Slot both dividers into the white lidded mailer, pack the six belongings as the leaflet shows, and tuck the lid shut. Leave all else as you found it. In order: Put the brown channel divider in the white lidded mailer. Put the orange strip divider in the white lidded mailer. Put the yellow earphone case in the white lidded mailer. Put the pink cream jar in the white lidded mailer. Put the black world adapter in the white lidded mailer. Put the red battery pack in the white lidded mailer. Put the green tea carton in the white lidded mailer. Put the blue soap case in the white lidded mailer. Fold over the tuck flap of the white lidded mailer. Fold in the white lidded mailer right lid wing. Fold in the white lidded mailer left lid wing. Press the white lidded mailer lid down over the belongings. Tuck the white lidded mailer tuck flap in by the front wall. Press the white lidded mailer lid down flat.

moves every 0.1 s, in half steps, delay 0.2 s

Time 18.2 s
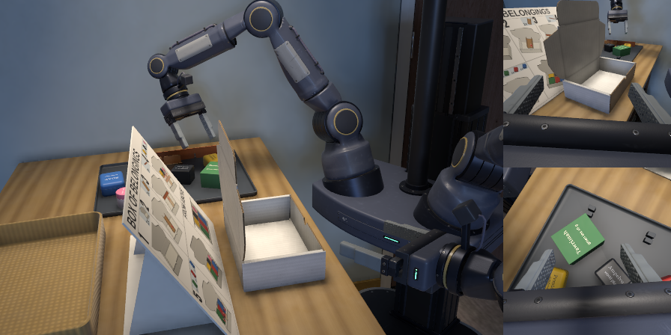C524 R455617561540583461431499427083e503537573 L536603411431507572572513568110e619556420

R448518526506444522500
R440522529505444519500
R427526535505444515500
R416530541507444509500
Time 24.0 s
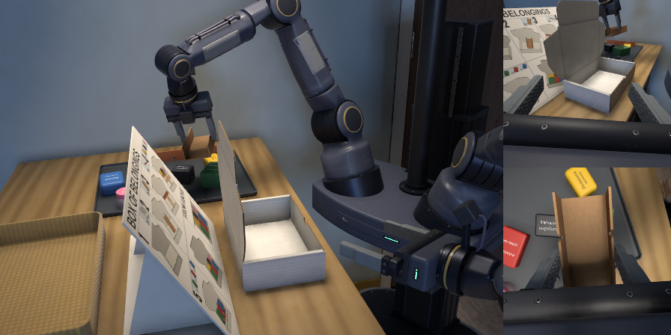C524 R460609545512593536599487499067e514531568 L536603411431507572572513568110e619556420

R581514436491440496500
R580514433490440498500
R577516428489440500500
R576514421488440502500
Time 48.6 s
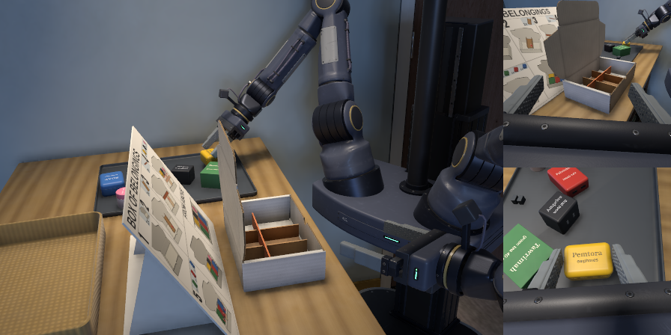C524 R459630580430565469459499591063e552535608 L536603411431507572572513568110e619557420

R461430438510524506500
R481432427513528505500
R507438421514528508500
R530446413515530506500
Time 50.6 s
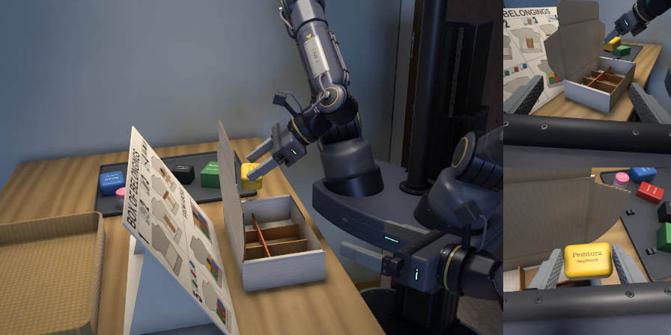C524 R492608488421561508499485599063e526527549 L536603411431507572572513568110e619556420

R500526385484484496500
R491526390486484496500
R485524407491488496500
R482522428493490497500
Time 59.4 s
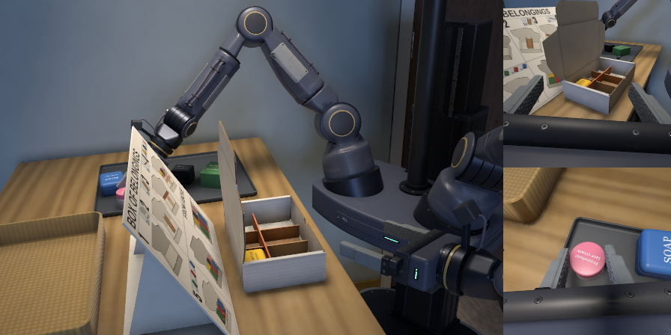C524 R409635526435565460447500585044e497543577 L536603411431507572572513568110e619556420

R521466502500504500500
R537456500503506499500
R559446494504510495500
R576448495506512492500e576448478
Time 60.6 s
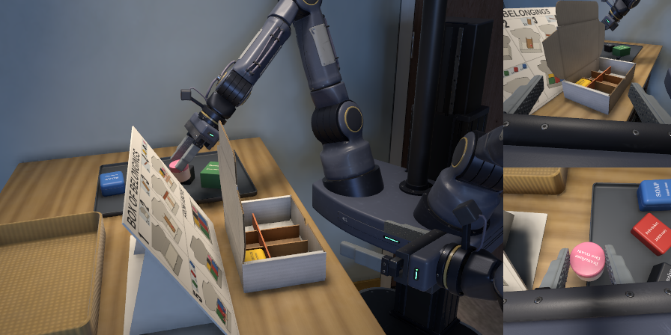C524 R448616523435574480467497594044e528527581 L536603411431507572572513568110e619556420

R609486463501512503500
R601486449498512506500
R586490434497510507500
R569496418494508508500
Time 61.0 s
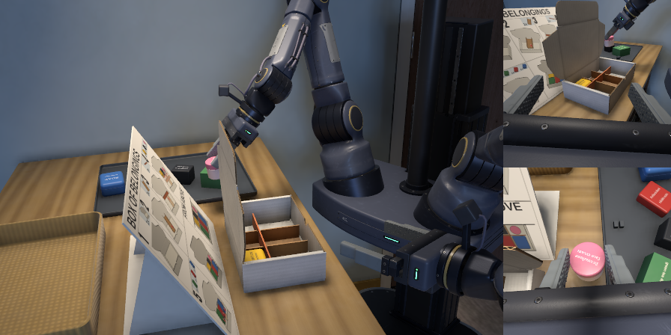C524 R470613517434574487476496597044e533527586 L536603411431507572572513568110e619556420

R550504406494506510500
R531512400494504510500
R517518407494502510500e471504386
R507520425495500507500
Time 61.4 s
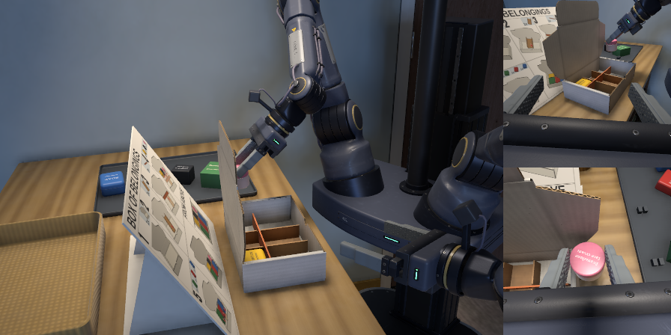C524 R483613500428569488482498598044e526526573 L536603411431507572572513568110e619556420

R503518445496498505500
R500516470
R499510487
R499504497
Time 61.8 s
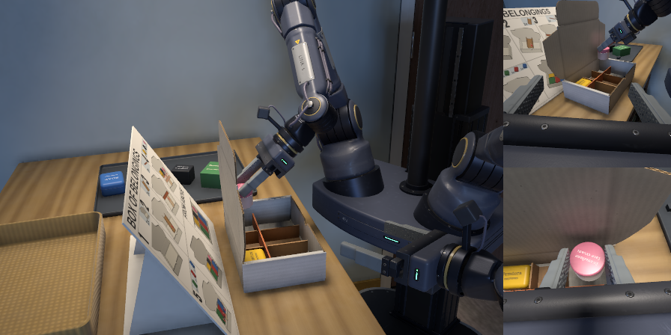C524 R484617485425565486482500598044e521528553 L536603411431507572572513568110e619556420

R500500500
hold
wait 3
R500498506
hold
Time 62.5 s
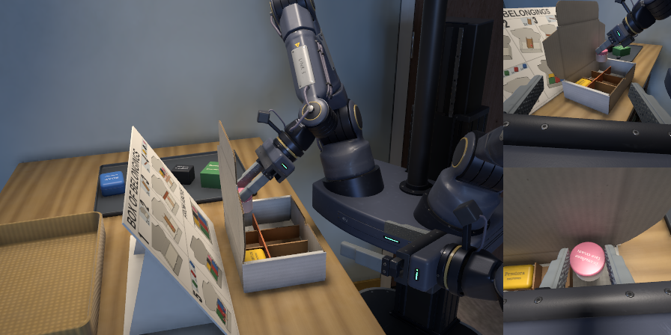C524 R484618484425565486482500598044e520528550 L536603411431507572572513568110e619556420

hold
hold
R500508500
R500518500
R502532501
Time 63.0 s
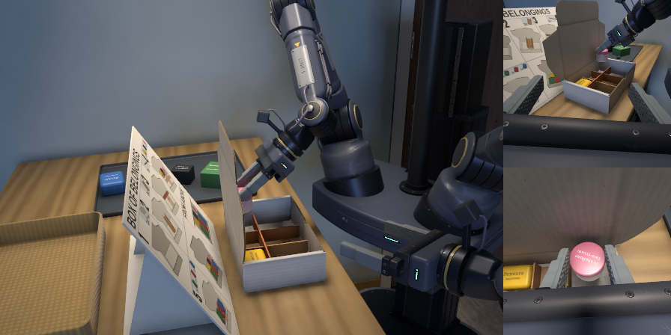C524 R484618484425565486482500598044e520528551 L536603411431507572572513568110e619556420

R502542501
R502548501
R501550503
R501546503 L501498503
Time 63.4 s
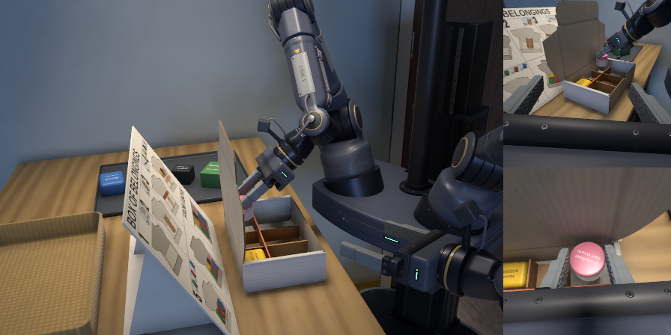C524 R484623484425565486482500598044e519530546 L536603411431507572572513568110e619556420

R501536503
R501522503
R501512503500500500510
R499504502499500502505
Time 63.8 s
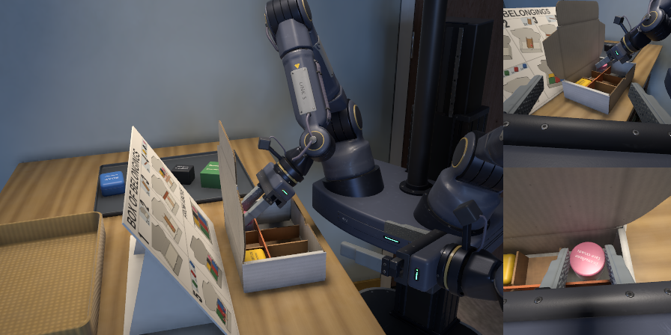C524 R484634484425565486482500598044e517533538 L536603411431507572572513568110e619556420

hold
R501500503500500500500
hold
hold
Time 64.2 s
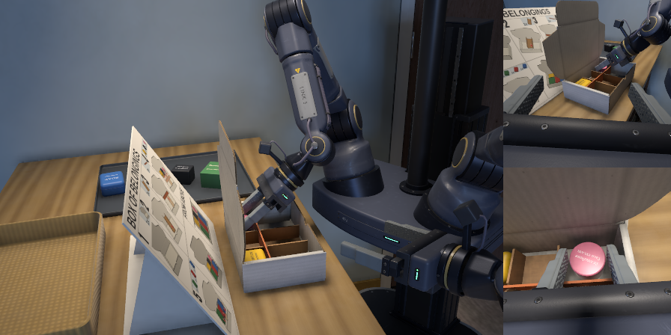C524 R484635484425564486482500598049e516534536 L537603411431507572572513568110e619556420

R499498502
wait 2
R501488503
R501474503
R501454503
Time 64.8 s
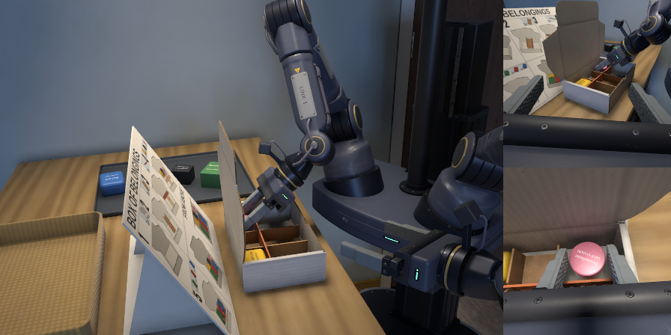C524 R484635484425565486482500598049e516534536 L536603411431507572572513568110e619556420

R503440508
R506434522498496499500
R506440542498490499500
R497450564498480499500
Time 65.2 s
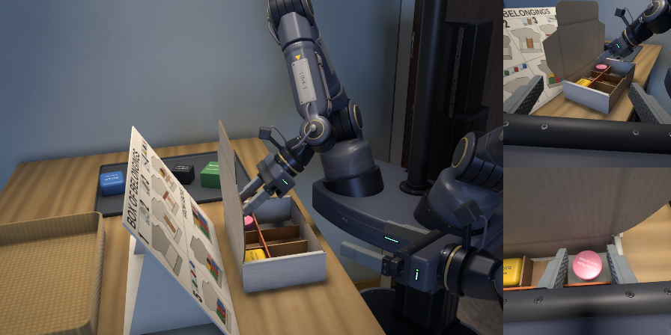C524 R485626485425565486482500598049e519531544 L537603411431507572572513568110e619556420

R487464579496470500507
R470474587494458500500
R456480590494448500515
R445486585496446500500
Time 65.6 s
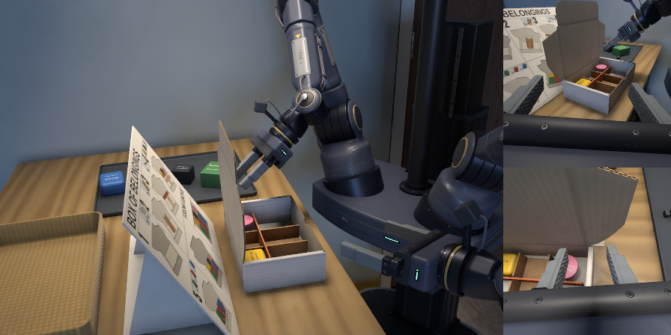C524 R483616498429564472465503594049e524526568 L536603411431507572572513568110e619556420

R440492581497446501521
R440496572497452501500
R444498566497460503500
R448504563499464502500
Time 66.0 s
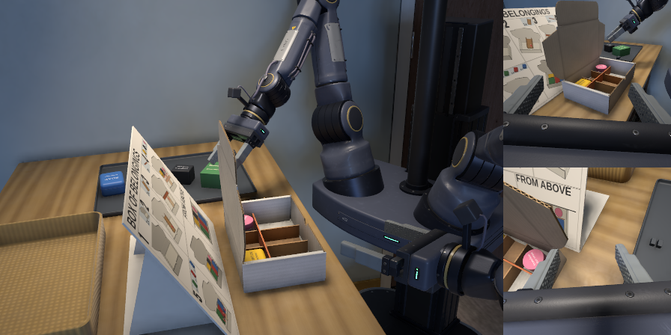C524 R471614515444563446433505574071e541529594 L536603411431507572572513568110e619556420

R443508569499466502500
R436516580501466503500
R435522588501468503500
R441528590504470502500
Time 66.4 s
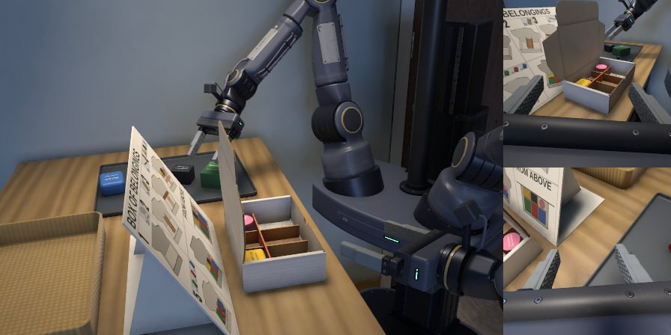C524 R459615529459562433417504555071e540527590 L536603411431507572572513568110e619556420

R449534591504472502500
R457540593504472502500e395536471
R469540585503474503500
R481536572501478503500
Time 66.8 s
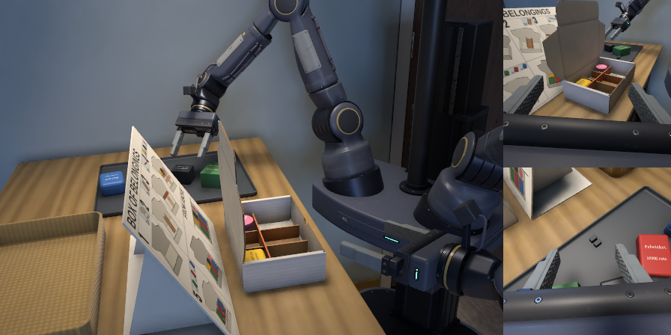C524 R447622548473563427407502536071e521529579 L536603411431507572572513568110e619556420

R491528553502484501500
R495518533502490501500
R498508514
hold
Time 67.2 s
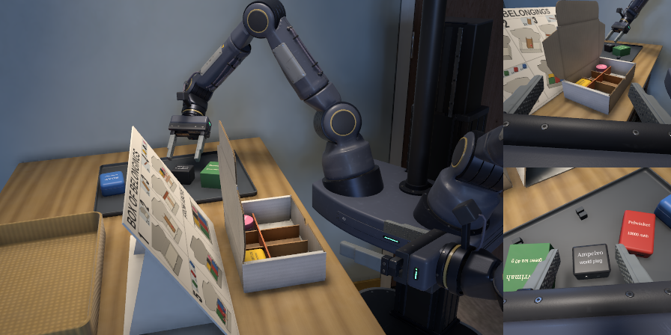C524 R443628560483564425403500523071e504537578 L536603411431507572572513568110e619556420

hold
hold
R502498501
hold
R503498499
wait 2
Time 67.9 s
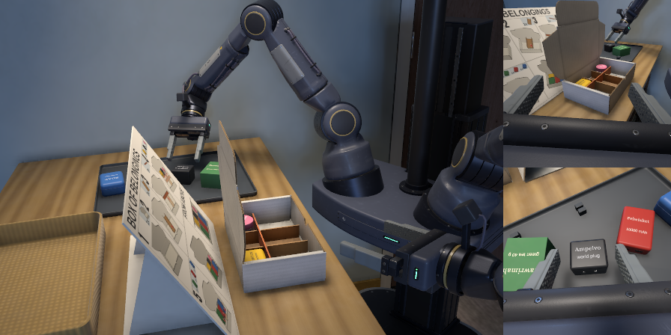C524 R443630562484564425402500521071e503539578 L536603411431507572572513568110e619556420

R502498501
hold
R502500501
R500506496
R499512493
R498518488
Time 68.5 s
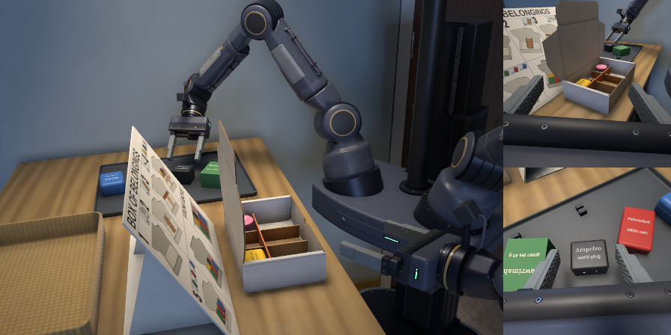C524 R443630562484564425402500521071e503538578 L536603411431507572572513568110e619556420

R499520487
R498518488
R499512493
hold
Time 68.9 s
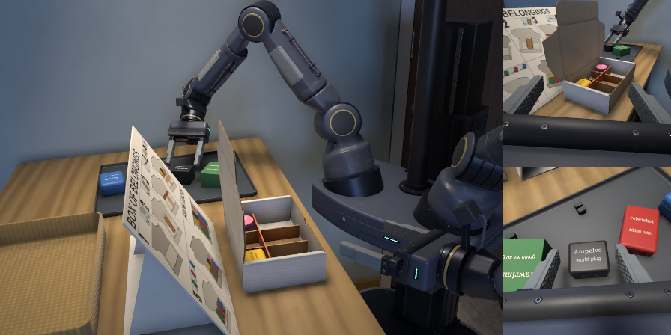C524 R443633560484564425402500521071e501540577 L536603411431507572572513568110e619556420

hold
R502498501500500500476
hold
hold
hold
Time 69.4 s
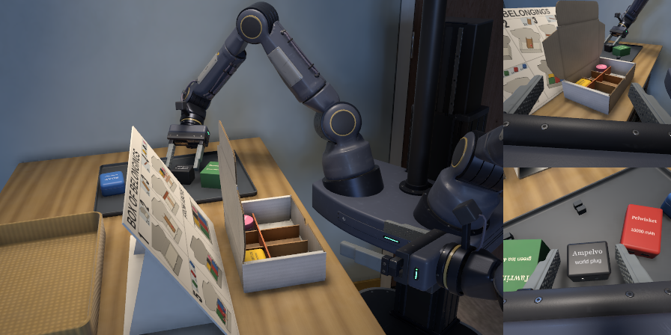C524 R442635559484564425402500521071e500541577 L536603411431507572572513568110e619556420

hold
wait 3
R503490499500500500490
R504478495
R509464484498500499500
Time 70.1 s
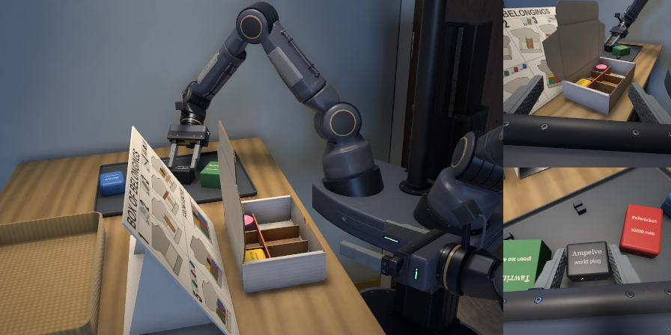C524 R442635559484564425402500521054e500541577 L536603411431507572572513568110e619556420

R518454473497500497500
R529444456496502494500
R543440444495502491500
R557442431493504491500
